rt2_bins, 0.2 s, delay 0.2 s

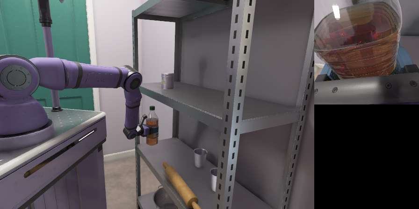R 470 690 724, 58 81 -10, 82 -58 0, 74. Camera 795 -520 1206, -23 94 -24, 97 24 1

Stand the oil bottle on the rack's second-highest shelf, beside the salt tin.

0 103 107 149 128 129 134 69
